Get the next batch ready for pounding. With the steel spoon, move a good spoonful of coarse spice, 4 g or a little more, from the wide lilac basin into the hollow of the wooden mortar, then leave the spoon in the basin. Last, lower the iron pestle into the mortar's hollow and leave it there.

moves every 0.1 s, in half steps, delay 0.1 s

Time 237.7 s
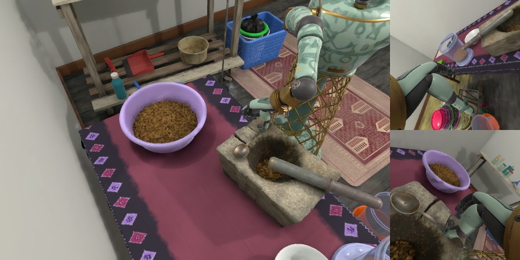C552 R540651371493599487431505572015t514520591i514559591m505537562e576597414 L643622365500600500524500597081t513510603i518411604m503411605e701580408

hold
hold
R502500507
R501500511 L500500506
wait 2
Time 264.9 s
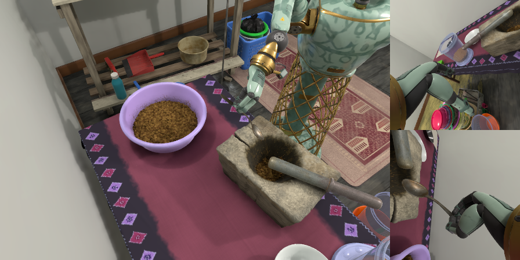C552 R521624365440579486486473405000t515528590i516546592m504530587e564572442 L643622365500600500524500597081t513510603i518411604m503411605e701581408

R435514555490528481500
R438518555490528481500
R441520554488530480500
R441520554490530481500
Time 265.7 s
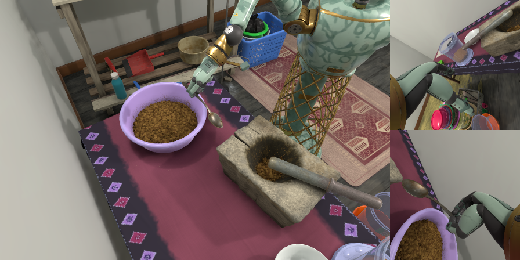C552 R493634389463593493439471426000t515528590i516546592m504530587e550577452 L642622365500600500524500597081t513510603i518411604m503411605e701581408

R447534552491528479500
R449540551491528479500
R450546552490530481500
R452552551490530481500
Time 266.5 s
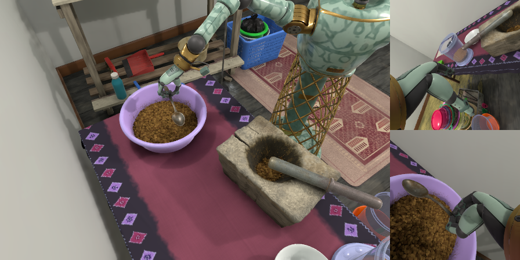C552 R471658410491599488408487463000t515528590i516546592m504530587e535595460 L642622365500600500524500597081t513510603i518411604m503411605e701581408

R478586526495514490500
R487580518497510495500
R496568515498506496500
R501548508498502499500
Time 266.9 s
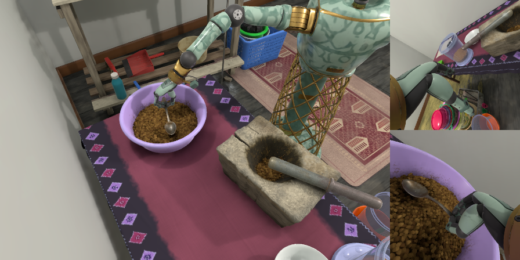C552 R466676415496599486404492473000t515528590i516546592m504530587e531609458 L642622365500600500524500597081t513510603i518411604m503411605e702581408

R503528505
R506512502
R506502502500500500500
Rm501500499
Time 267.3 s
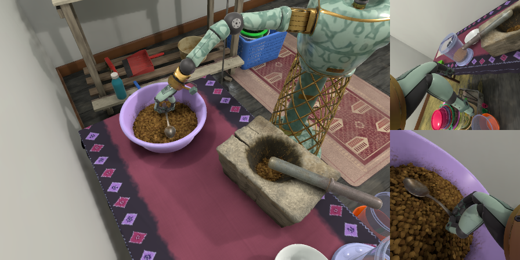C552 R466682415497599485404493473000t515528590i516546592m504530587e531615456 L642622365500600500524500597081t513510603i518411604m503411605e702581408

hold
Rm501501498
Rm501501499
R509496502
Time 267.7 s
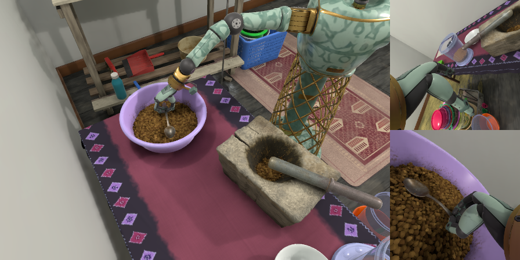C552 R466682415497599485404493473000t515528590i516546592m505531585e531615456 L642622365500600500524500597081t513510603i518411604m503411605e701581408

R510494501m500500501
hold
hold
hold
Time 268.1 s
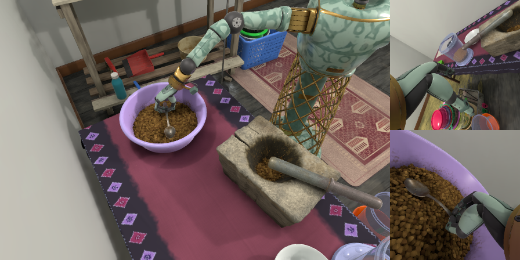C552 R466682415497599485404493473000t515528590i516546592m505531586e531614456 L642622365500600500524500597081t513510603i518411604m503411605e701581408

hold
hold
Rt500500502i500501502m500502502
Rt501490511i498515512m499511510
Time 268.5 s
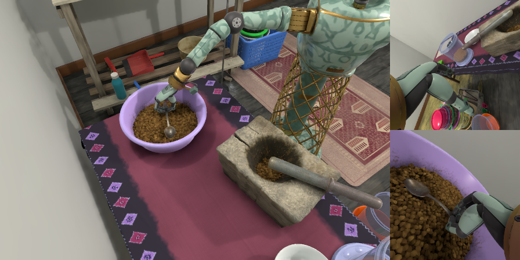C552 R466682415497599485404493473000t515528590i516546592m505531586e531614456 L642622365500600500524500597081t513510603i518411604m503411605e701581408

Rt497476515i500531514m497532519
Rt497466510i502538508m499546517
Rt499474504i503527501m499545509
Rt499484499m501528501
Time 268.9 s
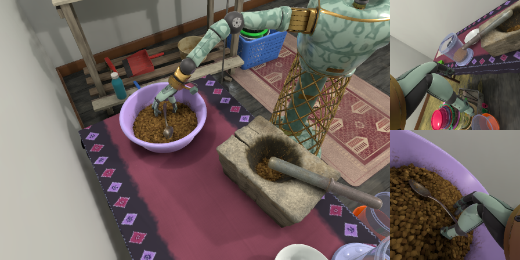C552 R466682415497599485404493473061t513501605i516581606m503568606e531614456 L642622365500600500524500597081t513510603i518411604m503411605e701581408

Rt499493499i501505499m501514499
Rm500506499
Rm500503499
Rt500499500
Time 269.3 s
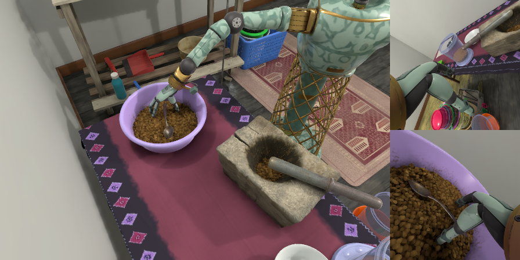C552 R466682415497599485404493473081t513490603i517588605m504589606e531615456 L642622365500600500524500597081t513510603i518411604m503411605e701581408

R506496502t500502501i500497501m500498500
R506478502t500510501i500489501m500489500
R508452499t500512501i500488500m500488500
R518432491500498500500t500513500i500490499m500489499e503460518
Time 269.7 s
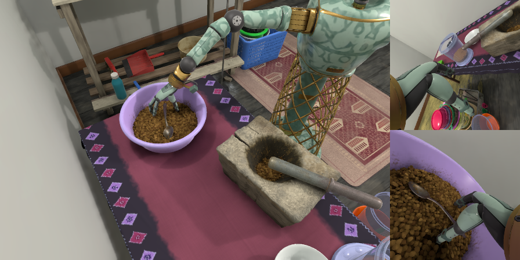C552 R466679415497599485404493473073t513496605i517580606m503583605e531613456 L642622365500600500524500597081t513510603i518411604m503411605e701581408

R530424481497494500500t500511500i500492499m500489500e505452515
R543430465497490500500t500506500i500497500m500497500e512450505
R557440451497488500500i500498500m500499500e516450493
R566452444496486499500t500504500i500497500m500499500
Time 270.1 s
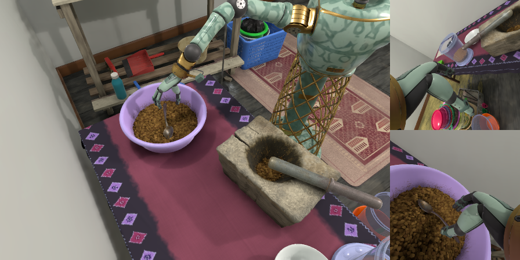C552 R473664409498599484405492468052t513508605i517572605m503573605e532602459 L642622365500600500524500597081t513510603i518411604m503411605e702581408

R570458439496484499500t501514499i500490500m500494500
R572464437496484499500t500501500i500499500m500499500
R574468437494484500500t500497500m500498500
R574470437493484499500e521476473
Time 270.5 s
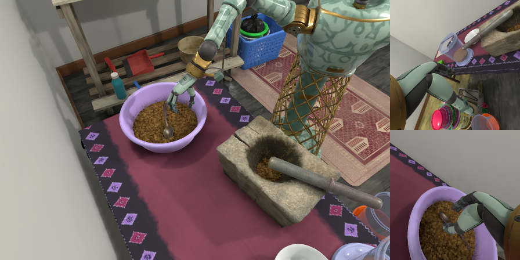C552 R488655395500598481410491458042t513514604i517567605m503571605e538592455 L642622365500600500524500597081t513510603i518411604m503411605e701581408

R576472439494484498500
R576474439494484498500
R576476439496482499500
R577478440496482499500
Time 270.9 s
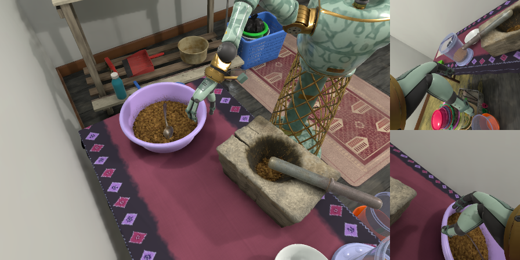C552 R504649380503597477415490448048t513509605i517570605m503570605e544585449 L642622365500600500524500597081t513510603i518411604m503411605e701581408

R579478438494484498500
R580478440494484498500e517500467
R580478440495482496500e516504469
R580480442495482496500e520504464
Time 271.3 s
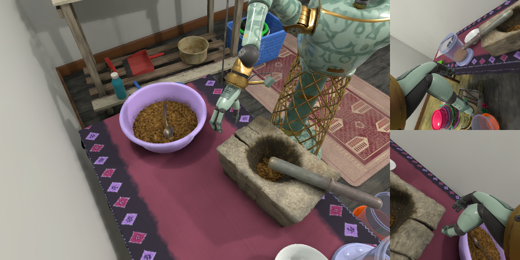C552 R521644366507596475423489438048t513509605i517570605m503570605e549583442 L642622365500600500524500597081t513510603i518411604m503411605e701580408

R582482441494482498500e524506463
R582482441494484498500e524510460
R583484442494484498500e524514460
R585486443494482498500
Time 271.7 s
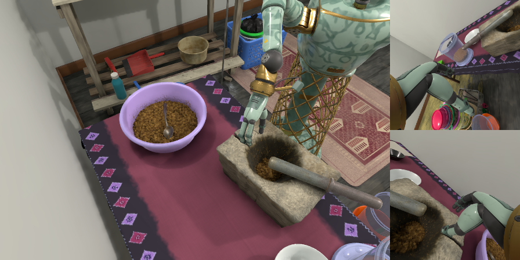C552 R536641354512596473430489430048t513509605i517570605m503570605e555583435 L642622365500600500524500597081t513510603i518411604m503411605e701580408

R584488445495482496500
R582490447495482496500
R582494447494484498500
R581500448494484498500
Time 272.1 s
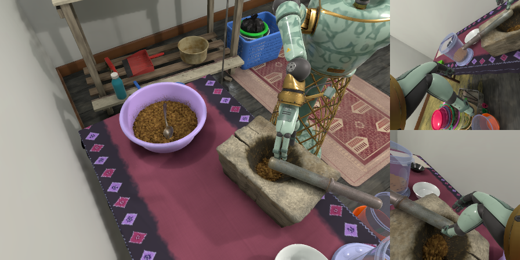C552 R557638339518594472441487420048t513509605i517570605m503570605e561586426 L643622365500600500524500597081t513510603i518411604m503411605e701580408

R577508453495484496500
R564514462497486497500
R546520474497490497500
R526514488
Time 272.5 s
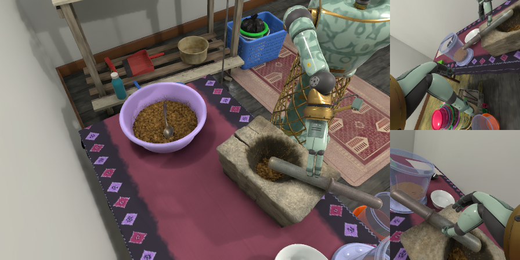C552 R573640328522593472450487415048t513509605i517570605m503570605e569594417 L643622365500600500524500597081t513510603i518411604m503411605e701580408

R508504499
R500500506
hold
hold
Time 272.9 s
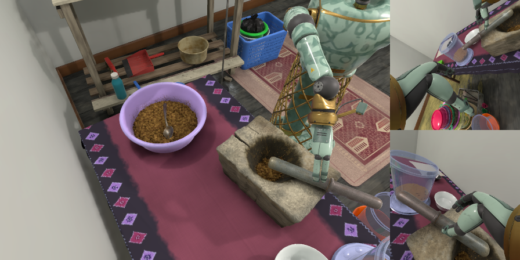C552 R575641327523593472451486414048t513509605i517570605m503570605e571596415 L643622365500600500524500597081t513510603i518411604m503411605e701580408

hold
hold
R496502507
R495502509
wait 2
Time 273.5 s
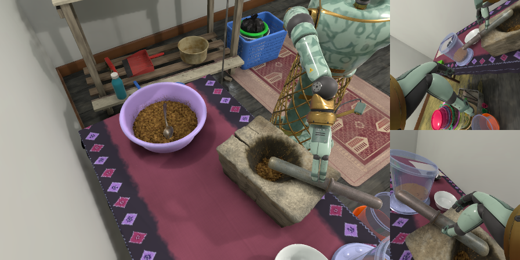C552 R575642327523593472451486414048t513509605i517570605m503570605e570596416 L643622365500600500524500597081t513510603i518411604m503411605e701580408

R499500504
hold
R502506504
R506516500
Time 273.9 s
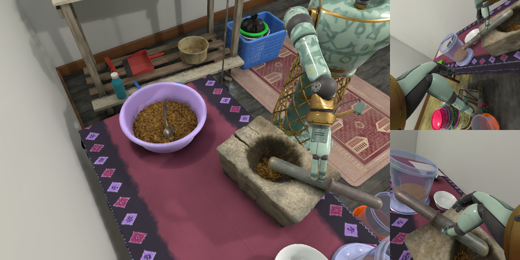C552 R574642327523593472451486414048t513509605i517570605m503570605e570596415 L643622365500600500524500597081t513510603i518411604m503411605e701580408

R508526496500498500500
R512534495
R511536493
R510532495
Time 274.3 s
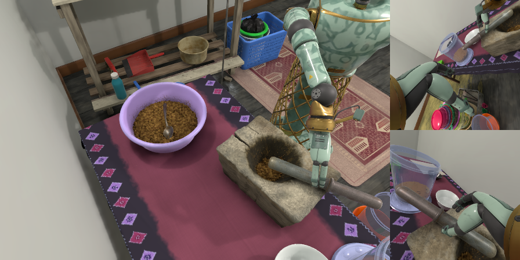C552 R576647325524593472451487414048t513509605i517570605m503570605e572600413 L643622365500600500524500597081t513510603i518411604m503411605e701580408

R507526498
R504518501
R505510504
R502504507
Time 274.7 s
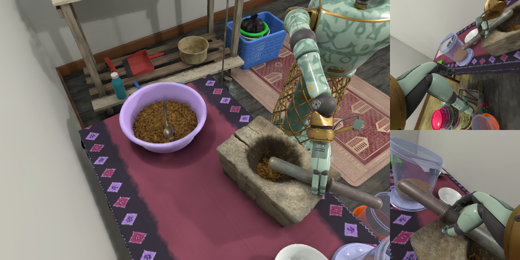C552 R577653323524593472451487414048t513509605i517570605m503570605e574605411 L643622365500600500524500597081t513510603i518411604m503411605e701580408

hold
hold
Rt500498500
Rt500505500i500495500m500495500
hold
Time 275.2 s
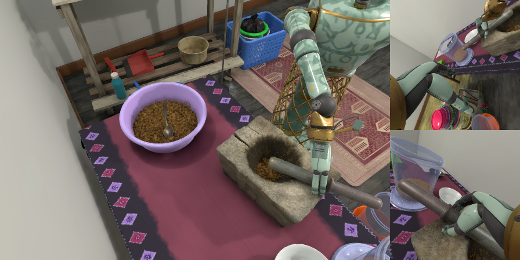C552 R578653323524593472451487414047t513510604i517570605m503570605e574606411 L643622365500600500524500597081t513510603i518411604m503411605e701580408

Ri500495500m500495500
Rt500504500i500495500m500495500
Rt499504500i500496500m500495500
Rt499504500i500495500m500495500
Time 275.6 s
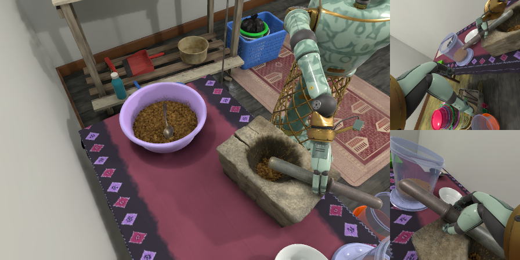C552 R578653324524593472451487414038t513513605i517564605m504564605e574606411 L643622365500600500524500597081t513510603i518411604m503411605e701581408

Rt499504500i500496500m500495500
Rt499505500i500496500m500495500
Rt499505500i500496500m500495500
Rt499505500i500501500m500495500
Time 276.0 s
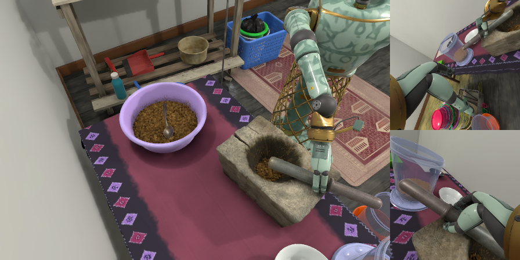C552 R578653323524593472451487414029t513517605i517559605m504557605e574606411 L643622365500600500524500597081t513510603i518411604m503411605e701581408

Rt499505500m500495500
Rt500502500i500499500m500499500
Rt501512497i500491498m500496498
Rt502523492i500484495m500492496
Rt503529488i500481493m500489495
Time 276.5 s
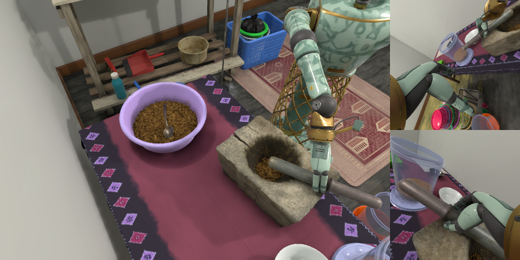C552 R578653323524593472451487414023t513520605i517557605m503555606e574606411 L643622365500600500524500597081t513510603i518411604m503411605e701581408

hold
Rt502528489i499482494m501489496
hold
hold
R502494507496500499500
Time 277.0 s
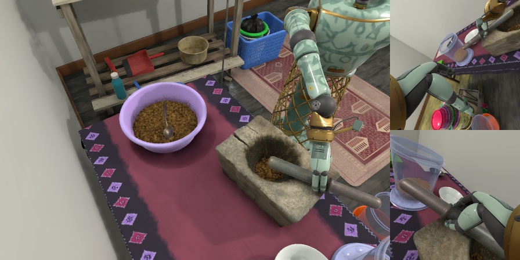C552 R577654324524593473451487414019t513523604i518556605m504554605e574606411 L643622365500600500524500597081t513510603i518411604m503411605e701581408

R504490511495500496500
R507484516495498496500
R509476521494498495500
R509470523494500492500
